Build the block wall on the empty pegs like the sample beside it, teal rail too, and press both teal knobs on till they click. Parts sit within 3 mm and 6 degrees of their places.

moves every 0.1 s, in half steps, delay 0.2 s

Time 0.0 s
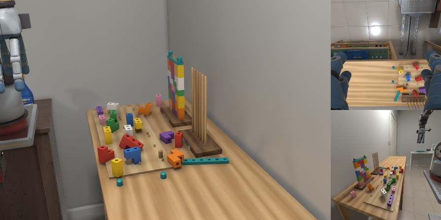C521 R416552437499600500472500596126t518426647i518574647m482574647r482426647e367459512

hold
R509510505500502500500t500504500i500496500m500496500r500504500
R522524513500508500500t500507500i500493500m500493500r500507500
R540546525502516502500t500510500i500491500m500491500r500509500
R557564533503522504500t500510500i500490500m500490500r500510500
R568578540503528504500t500508500i500490500m500490500r500510500
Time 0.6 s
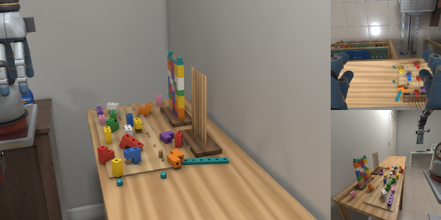C521 R419556440499600500477500597117t518434647i518566647m482566647r482434647e368459511

R570580541503534504500t500506500i500490500m500490500r500510500
R568578542503538504500t500505500i500489500m500489500r500511500
R568578540503538504500t500506500i500489500m500489500r500511500
R566576540501538504500t500507500i500489500m500489500r500511500
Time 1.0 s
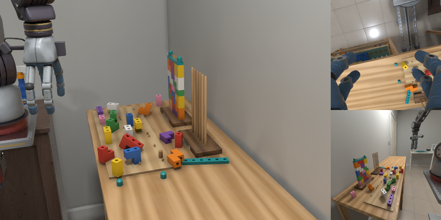C521 R435574449496600502502498600091t518444647i518552647m482552647r482448647e378461504

R563574538501538504500t500508500i500489500m500489500r500511500
R564574540501538504500t500508500i500489500m500489500r500511500
R566574540503538504500t500508500i500489500m500489500r500511500
R568576540501538504500t500508500i500489500m500489500r500511500
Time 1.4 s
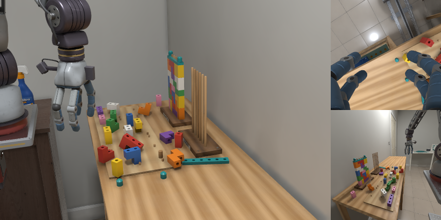C521 R446587456493600504525498597071t518453647i518540647m482540647r482460647e391465498

R568578540501538504500t500508500i500495500m500495500r500505500
R568580542501534504500t500509500i500495500m500495500r500505500
R568578542501532504500t500510500
R561568536500524502500t500504499i500491498m500491498r500509498
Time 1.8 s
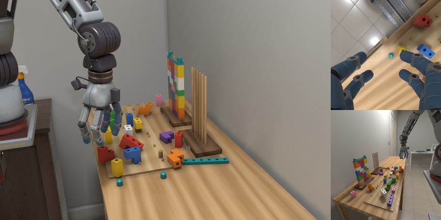C521 R459602464491599506549499587052t518463647i518531647m482531647r482469647e407473494

R546552528500518502500t500512497i500481494m500481494r500520494
R526530517t500501500i500500499m500500499r500500499
R511512507500504500500t500500501i500507502m500507502r500492502
Rr500489503
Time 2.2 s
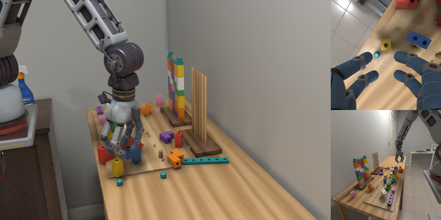C521 R469614470490599507560500580033t518473646i518521645m482521645r482479645e419480493

Ri500505501m500505501
hold
R498500500t500503500i500498500m500498500r500502500
R492502499t500504499i500495499m500495499r500505499
R486508498t500509498i500487497m500487497r500513497
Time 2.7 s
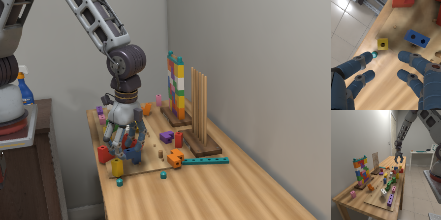C521 R469614470490599507560500580042t518471647i518528647m482528647r482472647e419480493

R486518498t500502500i500498500m500498500r500502500
R492530501t500498501i500503501m500503501r500497501
R494544503
R496550503
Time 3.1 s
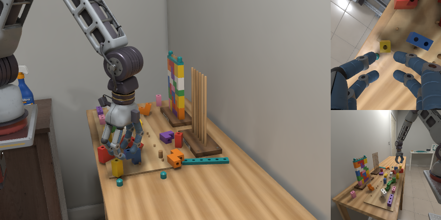C521 R467616470490599507560500580029t518477646i518521645m482521645r482479646e419481492

R496540503
R498524502
hold
hold
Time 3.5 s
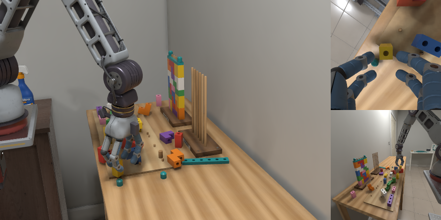C521 R466625470490599507560500580036t518474647i518525646m482525646r482475647e423485490

hold
Rt500511500i500491500
hold
Ri500491500
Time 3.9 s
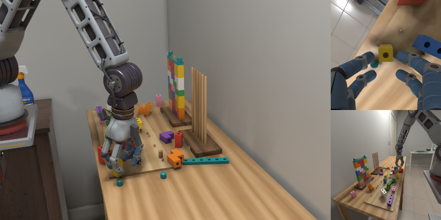C521 R466625470490599507560500580031t518477647i518524647m482525646r482475647e424485490

Rt500504499i500494500
Rt500505499i500490499
Rt500508498i500489498
Rt500510497i500487497
Rt500512496i500485495
Rt500512495i500484494
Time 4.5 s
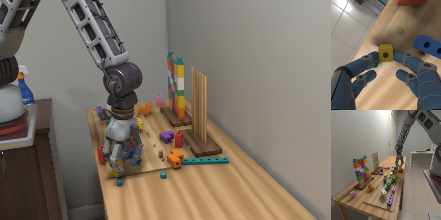C521 R466625470490599507560500580018t518484647i518518648m482525646r482475647e424485490

Rt500513494
hold
hold
R500480500
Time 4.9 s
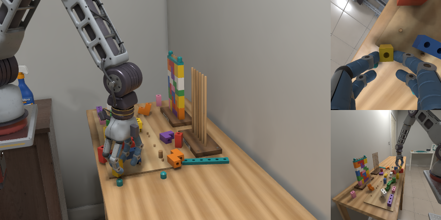C521 R466625470490599507560500580018t518485647i518519648m482525646r482475647e424485490

R503454504
R514426516500502498500
R530412530500504500500
R544408545500510500500
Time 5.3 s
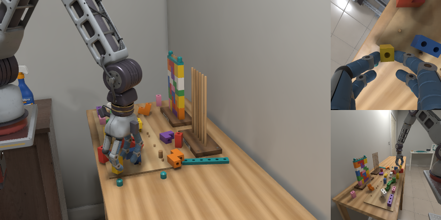C521 R467617472491599507561500579018t518486646i518519648m482525646r482475647e419481493

R553416554500514500500
R558424561500518500500
R561430563502520500500
R563434566502524500500
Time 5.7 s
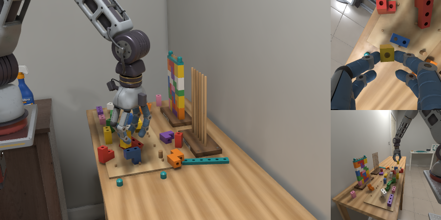C521 R475602480491599507566500575018t518486646i518519648m482525646r482475647e415475501

R565436566502524500500
R565436566500524500500
R565436566500524500500
R565436568500526500500
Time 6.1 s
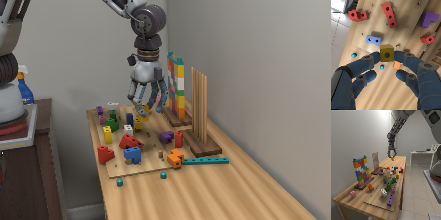C521 R488588493493599509577500563018t518486646i518519648m482525646r482475647e416475508

R565438566502526500500
R565436566502524500500
R565436566502524500500
R565436566502522500500
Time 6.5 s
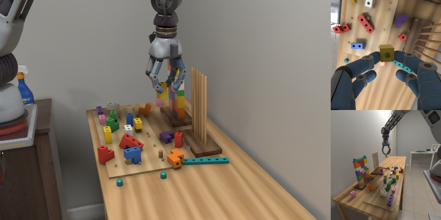C521 R501575507494599510587500549018t518486646i518519648m482525646r482475647e419476513

R565438566502522500500
R565438568500520500500
R563446566500516500500
R549472550500512500500
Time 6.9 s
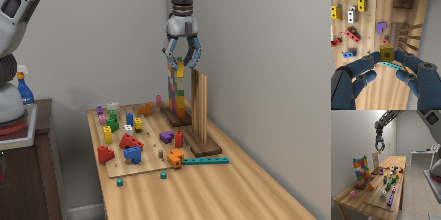C521 R516561522496599511594500533018t518486646i518519648m482525646r482475647e425480518

R532504530
R514514512502502500500
hold
hold
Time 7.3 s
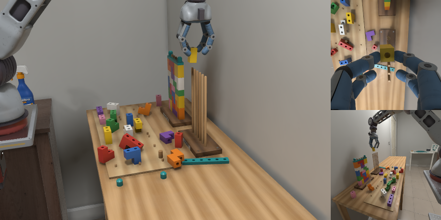C521 R523559529496599511596500528018t518486646i518519648m482525646r482475647e431485521

R500500500
hold
R500506498501502496500
R499518492504502487500
R499520490504502485500
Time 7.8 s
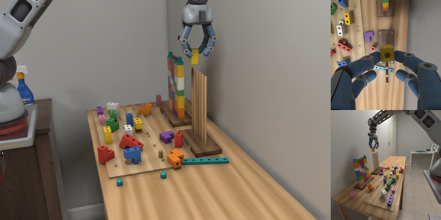C521 R523559529497599512596499527018t518486646i518519648m482525646r482475647e431485521

R501516494
R502510500
R502508500
R500508500
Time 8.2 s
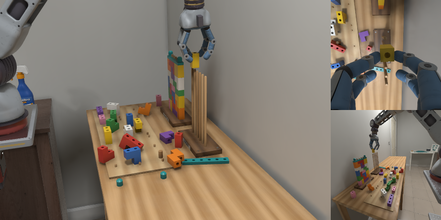C521 R523563528504599514596492527018t518486646i518519648m482525646r482475647e428482520

R500510500
R500528500
R500556500
R500580500
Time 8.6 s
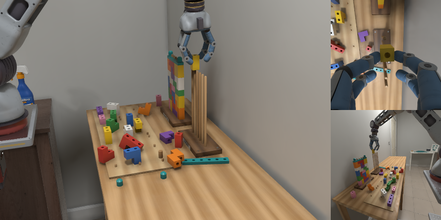C521 R523565528504599514596492527018t518486646i518519648m482525646r482475647e428483520

R500588500
R500586500
R500584500
R500568500
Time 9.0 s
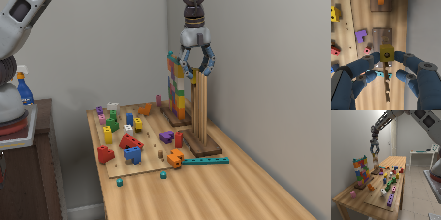C521 R523582528504599514596493527018t518486646i518519648m482525646r482475647e433486520

R500548500
R500526500
R500516500
R500508500
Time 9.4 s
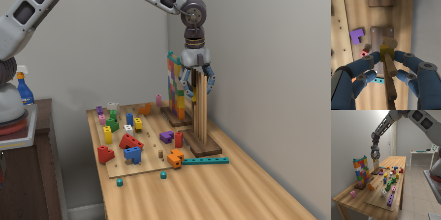C521 R523592528504599514596492527018t518486646i518519648m482525646r482475647e436489520

hold
R500500500
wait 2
Rt500485499i500506500
Rt500486498i500509500
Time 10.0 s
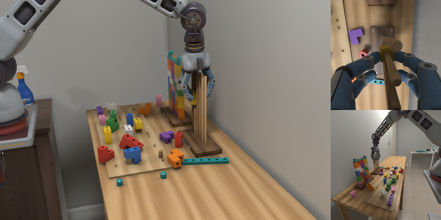C521 R523594528504599514596492527018t518486646i518519648m482525646r482475647e436489520

Rt500486498i500511500
Rt500495500i500505499
Rt500502502i500499499
Rt500505502i500497499
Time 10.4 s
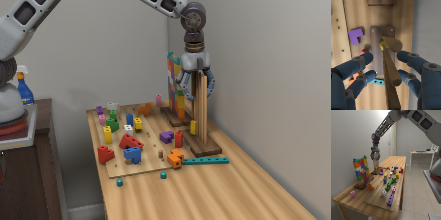C521 R523594528504599514596492527042t518470644i518528648m482525646r482475647e436489520

Ri500497499
hold
hold
R500478500t500501500i500498500m500499500r500502500
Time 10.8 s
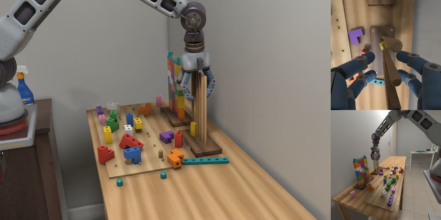C521 R523594528504599514596492527034t518475646i518525647m482525646r482475647e436489520

R500452500t500504500i500495500m500495500r500505500
R500416500t500504500i500495500
R500398500t500504500i500495500m500495500r500505500
R494384501500494498500t500504500i500495500m500495500r500505500
R488386502499486494500t500504500m500495500r500505500
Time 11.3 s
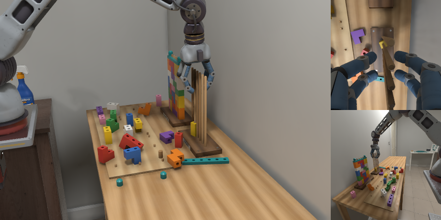C521 R523579528504599514596492527024t518480646i518520647m482521646r482479647e432485520

R478396503498466486500t500503499i500495498m500495498r500505498
R468410504495446480500t500510496i500484494m500485494r500515494
R452432506493436477500t500499500i500499500m500501500r500500501
R442458508489434475500t500503500i500495499m500495499r500505499
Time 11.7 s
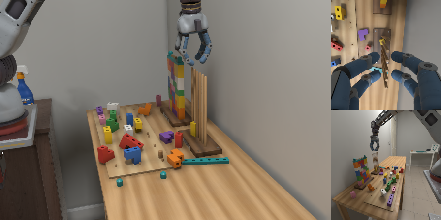C521 R520558528509599514587485547010t518486645i518512645m482513644r482488644e421477521

R442496508487434476500t500496502i500508503m500506503r500493503
R452532506487434476500
R466556504485434476500
R478566503483434476500t500499501
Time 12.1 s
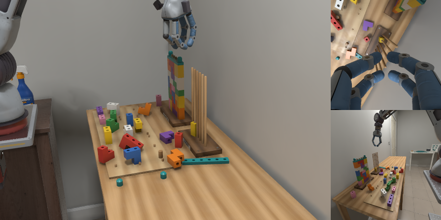C521 R509556530520597513554478581013t518485646i518513646m482514646r482486646e406468521

R490572501479436477500
R494574499479436477500
R496580499477436477500
R498588498477440477500
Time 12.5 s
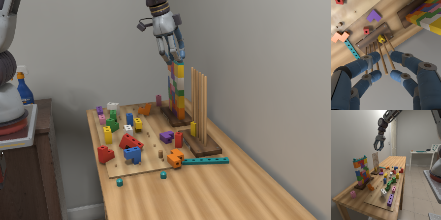C521 R506568530529595512515483597016t518484647i518516646m482515646r482484647e403467522

R500602500479452481500
R500610500486468488500
R500616500493484495500
R500612500
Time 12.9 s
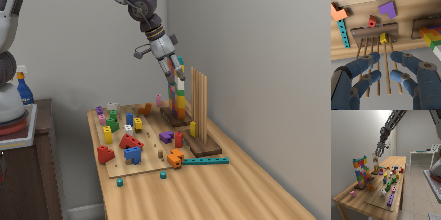C521 R506586530538592511477498597016t518484647i518516646m482515646r482484647e410471522

R500592500
R500564500
R500532500
R500512500
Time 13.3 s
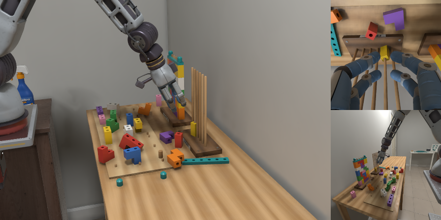C521 R506606530539592511472500596016t518484647i518516646m482515646r482484647e421477522

hold
hold
R501502494494490503500t500499500i500502500m500502500r500498500
R500506486487478506500t500495500i500505500m500506500r500495500
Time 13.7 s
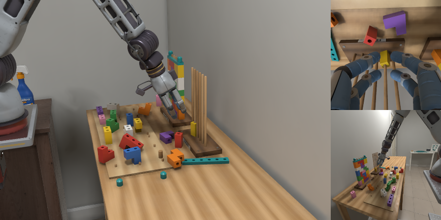C521 R506609530539591511473500596016t518484647i518516646m482515646r482484647e422478522

R501510480481462513500t500492500i500509500m500509500r500492500
R501508476478450515500t500490500i500511500m500511500r500490500
R501508476476444517500t500492500r500491500
R499508478478442519500i500505500m500505500
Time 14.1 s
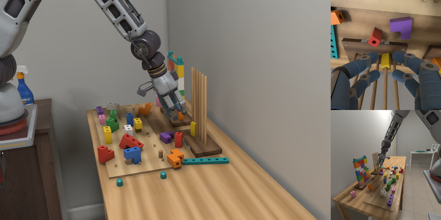C521 R506610527532594510455506589029t518477647i518522647m482522646r482478647e425480521

R501510480481442521500
R501510478482442520500r500499500
R501512478484440520500
R501510476489442522500
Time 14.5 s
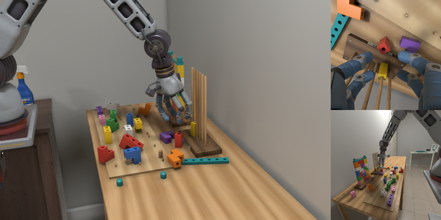C521 R506613522514599504420509559042t518471647i518529647m482528646r482471647e430484520

R501510478492454517500
R500506482494468513500
R499504492497482506500
R500502498
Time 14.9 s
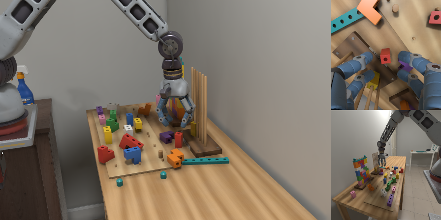C521 R506614518502600501405502531042t518471647i518529647m482529646r482471647e435488519

hold
hold
R500516498500502500500t500503500i500497500m500497500r500503500
R501534496t500506499i500493499m500494499r500507499
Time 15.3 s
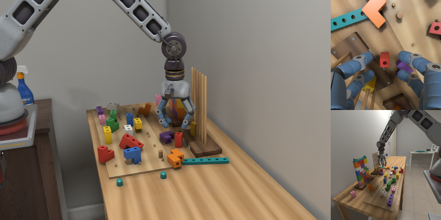C521 R505615517500600500403500526042t518471647i518529647m482529646r482471647e435489519

R501554496500502500500t500502500i500499500m500499500r500501500
R500558498i500500501m500500501r500501500
R498548500i500501500r500499500
R500528500
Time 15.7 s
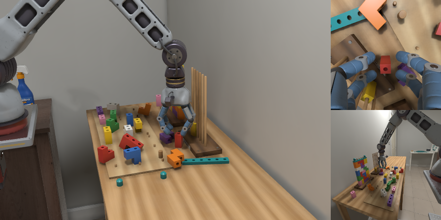C521 R506624516500600500404500527035t518474647i518526647m482526646r482474646e440493518

R500510500
hold
hold
hold
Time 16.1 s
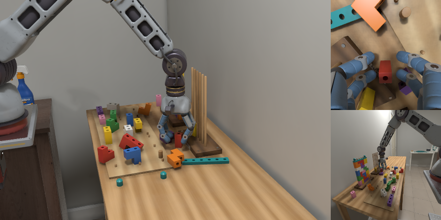C521 R505627516500600500404500527036t518474647i518525646m482526647r482474646e441495518

Rm500492500r500510501
Rm500490500r500509501
Rm500490500r500510500
hold
Rm500494499r500506499
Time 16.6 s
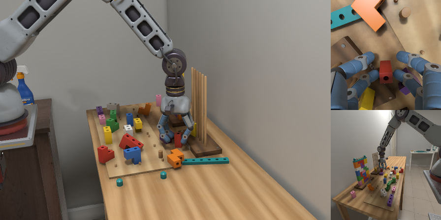C521 R505627516500600500404500527036t518474647i518525646m482519647r482482647e441495518

Rm500491497r500509497
Rm500488496r500512496
Rm500486495r500514495
Rm500484494r500516494
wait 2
R494480499
R485462496500504500500
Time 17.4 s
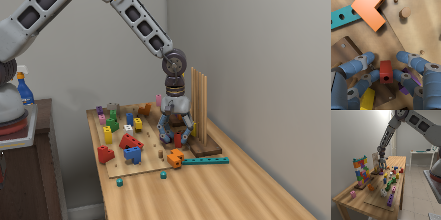C521 R505627516500600500404500527036t518474647i518525646m482517647r482483647e441495518

R470458488500522500500
R461474483500544500500
R459486483500560502500
R466492486500568502500
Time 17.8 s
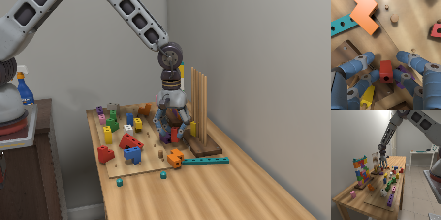C521 R499620514500600500411500545036t518474647i518526646m482517647r482483647e435489517

R472496488500572502500
R474496489500572500500
R475498491500572500500
R475498491500570500500
